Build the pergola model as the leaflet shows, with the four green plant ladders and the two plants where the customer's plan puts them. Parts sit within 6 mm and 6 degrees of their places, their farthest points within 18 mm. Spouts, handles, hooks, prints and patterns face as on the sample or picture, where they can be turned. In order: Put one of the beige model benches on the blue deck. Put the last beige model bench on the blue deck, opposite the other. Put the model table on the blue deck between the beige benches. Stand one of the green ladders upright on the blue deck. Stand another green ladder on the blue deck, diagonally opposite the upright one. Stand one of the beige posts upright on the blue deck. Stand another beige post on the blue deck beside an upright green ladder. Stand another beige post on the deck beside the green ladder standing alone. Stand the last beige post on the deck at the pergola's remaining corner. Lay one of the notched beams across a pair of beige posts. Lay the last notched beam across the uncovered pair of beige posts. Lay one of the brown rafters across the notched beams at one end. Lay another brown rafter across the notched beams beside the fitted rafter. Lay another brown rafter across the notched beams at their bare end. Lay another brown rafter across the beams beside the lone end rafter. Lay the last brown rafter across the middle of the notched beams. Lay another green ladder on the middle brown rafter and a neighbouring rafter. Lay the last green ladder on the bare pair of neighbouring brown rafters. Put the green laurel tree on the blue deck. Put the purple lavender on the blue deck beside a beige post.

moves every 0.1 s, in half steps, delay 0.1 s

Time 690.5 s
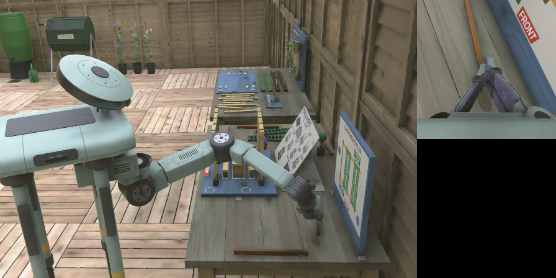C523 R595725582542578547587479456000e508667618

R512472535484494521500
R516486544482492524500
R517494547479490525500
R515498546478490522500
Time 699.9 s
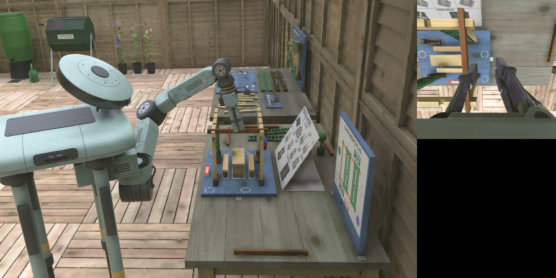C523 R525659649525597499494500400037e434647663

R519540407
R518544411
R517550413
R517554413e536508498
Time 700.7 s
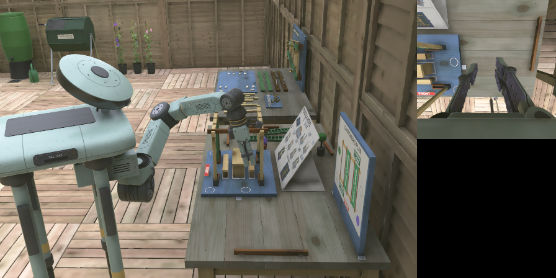C523 R533679609524597499494500400037e450650661

R516554415e571530488
R518556416e568520481
R518556416
R515552417
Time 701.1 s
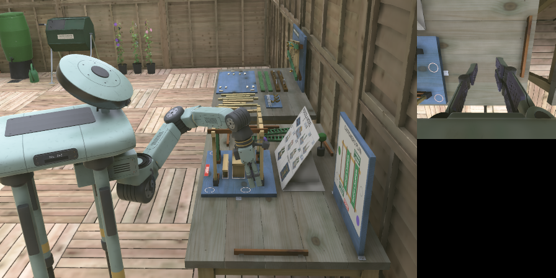C523 R537692591524597499494500400037e464654658

R515554417e570522466
R517554418e578540464
R519556414e576532456
R517554418
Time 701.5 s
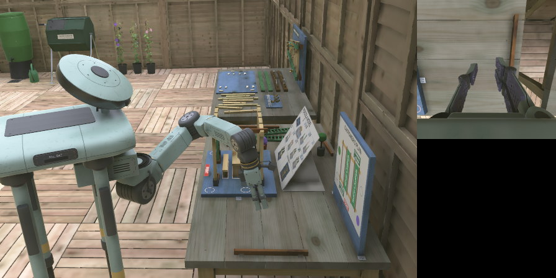C523 R540704572524597499494500400037e480658650

R515556421
R516556428
R513552441
R507542463
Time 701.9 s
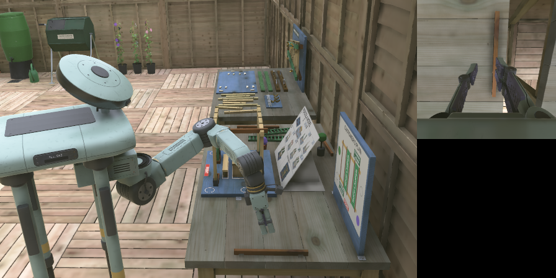C523 R544716554524597499494500400037e493661638

R503528486
R501514498
hold
R500500500
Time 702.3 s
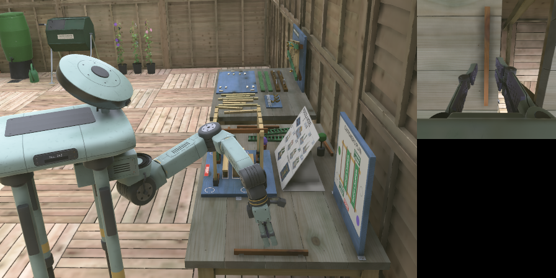C523 R545723549524597499494500400037e497663634

hold
hold
R500512500499502502500
R500526500
R502540501
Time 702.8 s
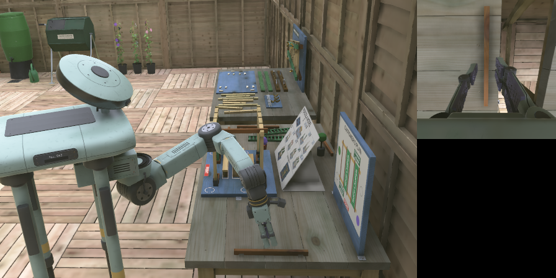C523 R544724549524597498493500400037e497664635

R500548500
R500540500
R500524500500500500463
R500512500
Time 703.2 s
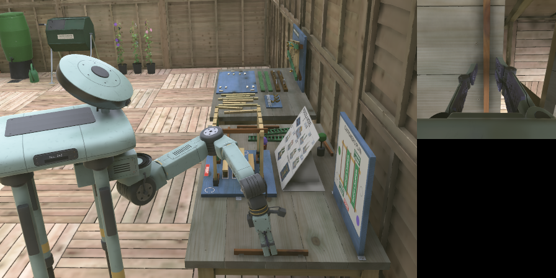C523 R545733549524597498493500400037e498668635

R500506500
hold
hold
hold
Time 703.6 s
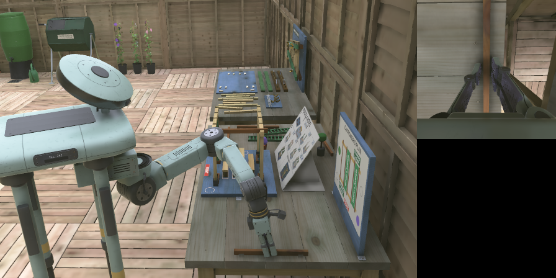C523 R545735549524597498493500400017e499669635

hold
R500486500
R500470500
R500444500
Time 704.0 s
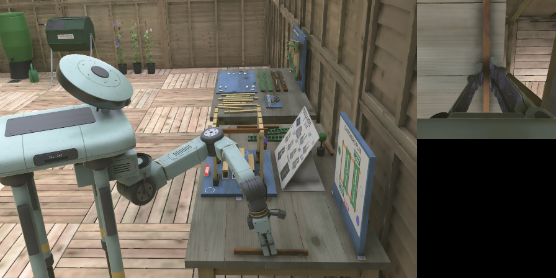C523 R545734549524597498493499400012e498668635

R500422500
R500406500
R500396500e491460492
R500392500
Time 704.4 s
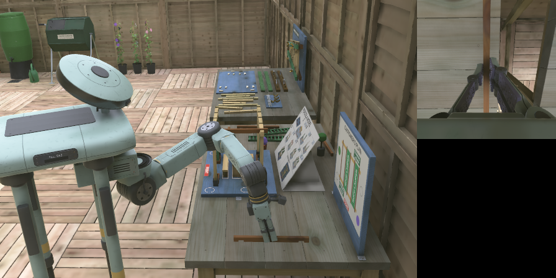C523 R545718549524597498493499400012e496661634

R500394500
R500394500
R501392498
R501394498
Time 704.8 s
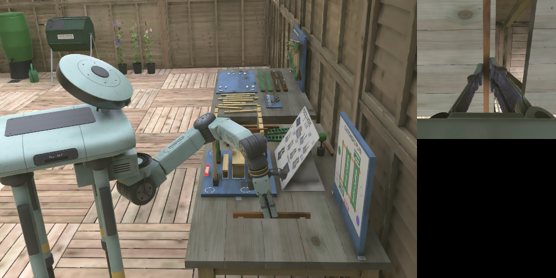C523 R545694549524597498493499400012e494651632

R500392500
R500392500e495464472
R500396500e510484467
R501400498e510482462
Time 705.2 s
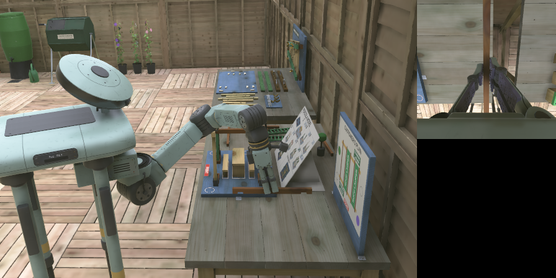C523 R545670549523597498493499400012e492642626

R503412499e499470465
R500436500e494472474
R500460500
R502484501
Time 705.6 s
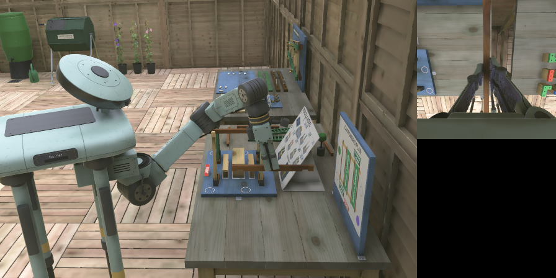C523 R545651549523597498493499400012e492637619

hold
R500500500
hold
hold
B501502500
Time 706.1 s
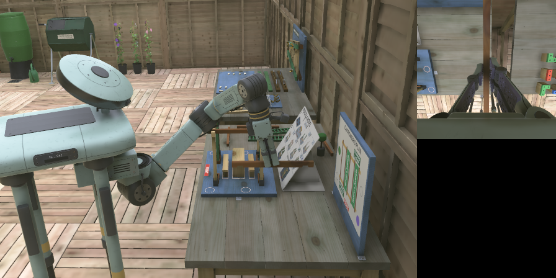C523 R545649549524597498493500400012e492636618

B501505500
B502507500
B503510500
B504514500
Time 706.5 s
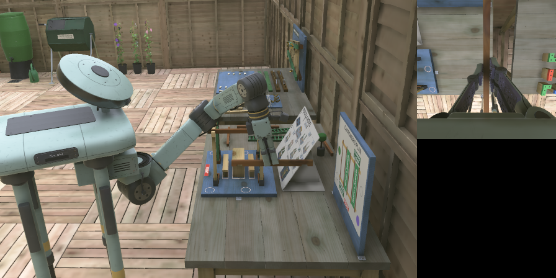C523 R544649552524597498493500400012e492636620

B505517500
B506519500
B507521500
B508525500
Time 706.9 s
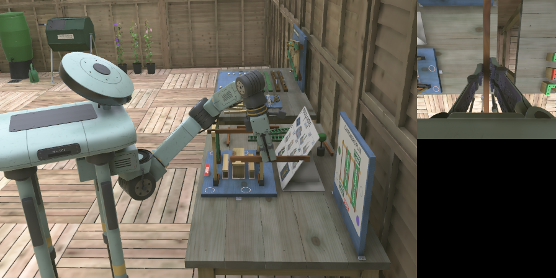C523 R544649560524597498493500400012e491636627

B509527500
B509529499
B509531499
B510534500
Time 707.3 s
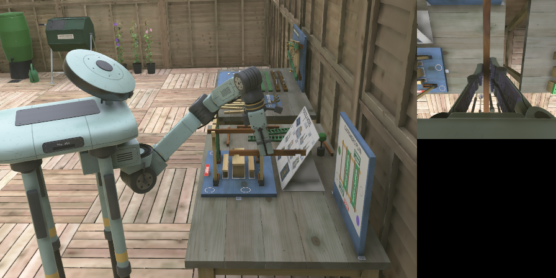C523 R543649572524597498493500400012e490636639

B511536500
B512538500
B512538500
B512540500
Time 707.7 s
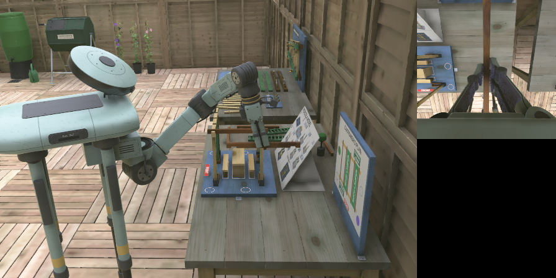C523 R541649589524597498493500400012e489636656

R500500500 B513542499
B513543499
B513544500
B513543500
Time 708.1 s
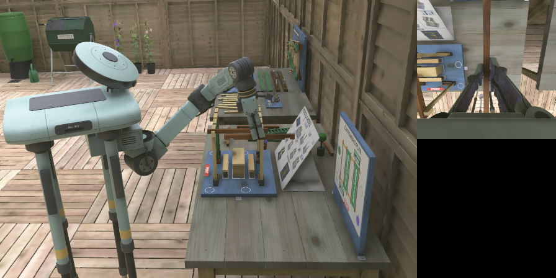C523 R540649608524597498493500400012e487636675

B514543500
B514544499
B514546499
B514545500
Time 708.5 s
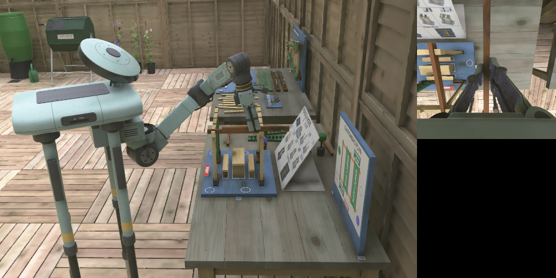C523 R538649628523597498493500400012e486636695

B513544500
B513542500
B513543500
B513541500
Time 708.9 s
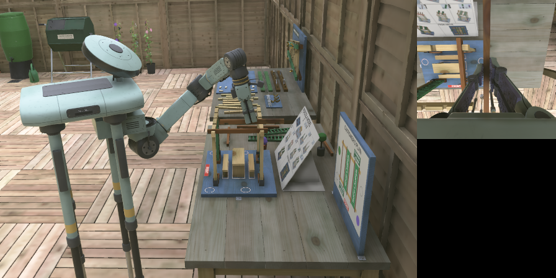C523 R536649649524597498492500400012e484636715

B512541499
B512539499
B511537500
B511534500
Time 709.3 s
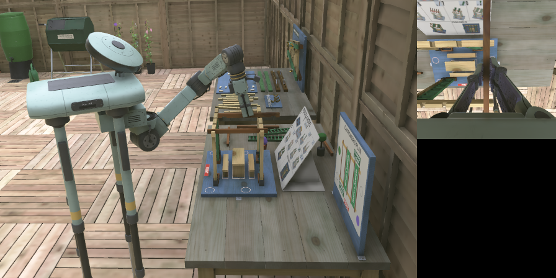C523 R535649667524597498492500400012e483636734

B510532500
B510531500
B509529500
B508527500
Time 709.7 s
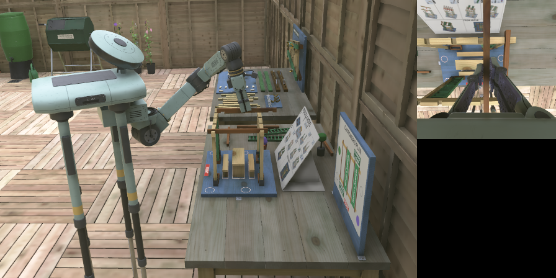C523 R534649682524597498492500400012e481636749

B507524500
B506521499
B506518499
B505516500
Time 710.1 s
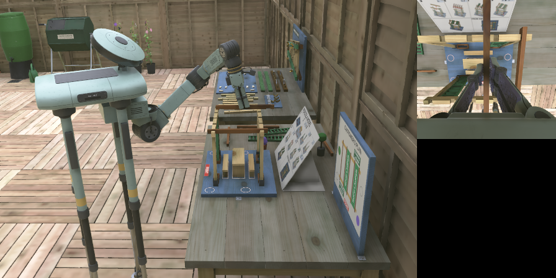C523 R533649692524597498492499400012e480636760

B504513500
B503510500
B502506500
B501503500
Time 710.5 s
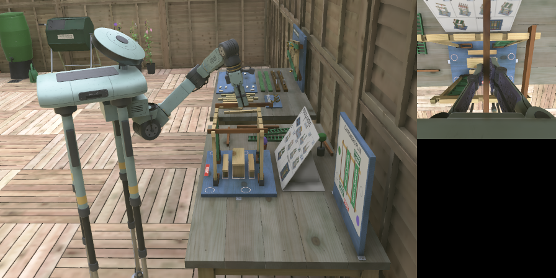C523 R532649698524597498492500400012e480636766

hold
hold
R498490496
R494482490
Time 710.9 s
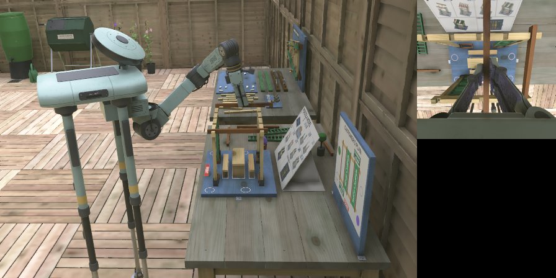C523 R532649698524597498492500400012e480636767

R481484468e508494474
R471492451500498500500e516500468
R469512445e516502472
R472534452500498500500e513508485
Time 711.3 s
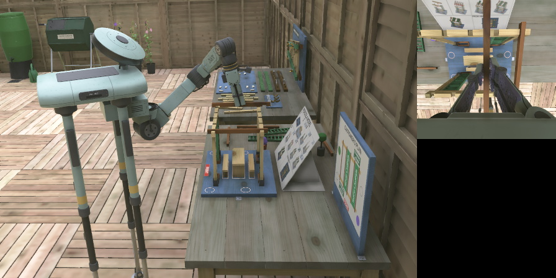C523 R528646690524597498493500400012e481634762

R481556468500498500500
R492564486500498500500
R498550496
R500532500
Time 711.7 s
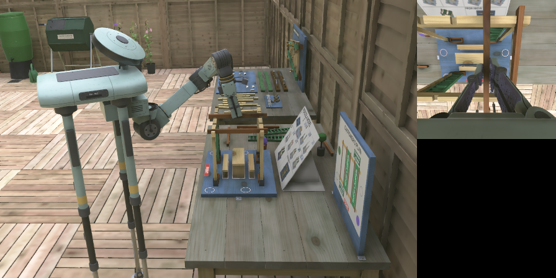C523 R524658685524597499495500400012e484637762

R500514500
hold
R500500500
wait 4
R499506502
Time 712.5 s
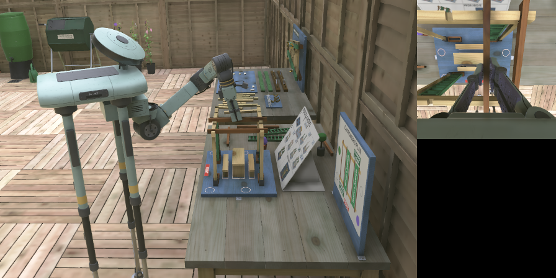C523 R524661684524597499494500400012e485639763

R499512502
R499514502
R500512500
R500512500
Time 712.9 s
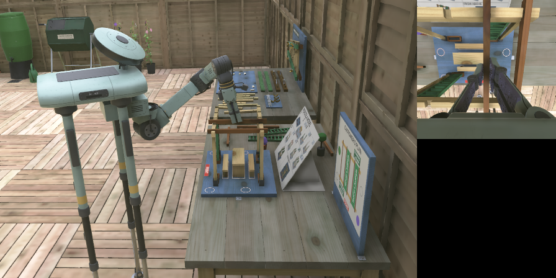C523 R524663685524597499494500400012e485640764

R500512500
R500510500
R500508500
R500510500
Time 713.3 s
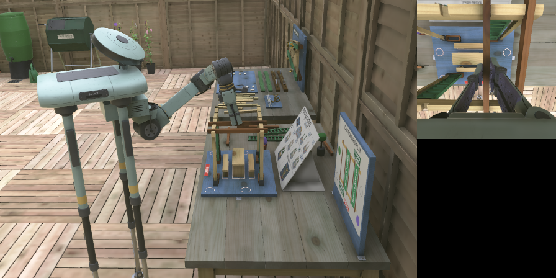C523 R524666685524597499494500400012e485641765

R500510500
hold
R500502500
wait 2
R500500500500500500518
hold
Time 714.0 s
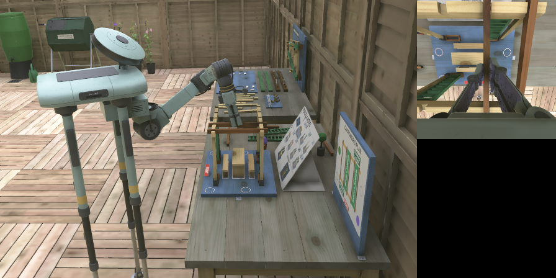C523 R524667685524597499494500400012e485642765

hold
hold
hold
hold
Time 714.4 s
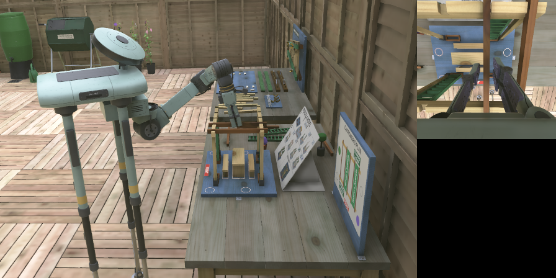C523 R524667685524597499494500400030e485642765

hold
hold
R498490499
R495476501
R492464509500498500500
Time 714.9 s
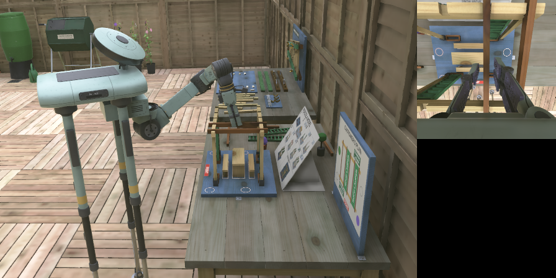C523 R524665685524597499494500400030e485641765

R493460524500496500506
R495470553500486500500e482494527
R497488581502476501500
R497504593500470500500
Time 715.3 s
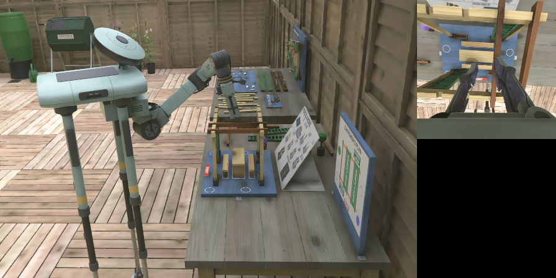C523 R522658693524597500502500400036e482639768

R495514596500468500500
R494524598502468501500
R495534596502468501500
R497540593500468500500e462528561
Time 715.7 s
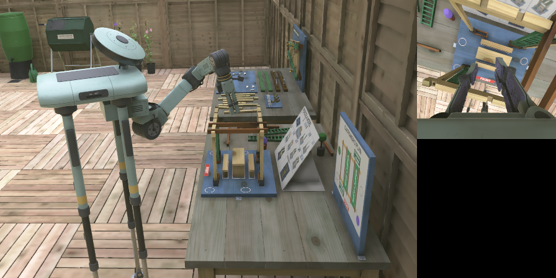C523 R521662715523597506526500403036e474641783

R497544590500466500500e462532559
R497548590499466502500e459530555
R497550590501468503500e457528551
R497550590502468501500e454528548
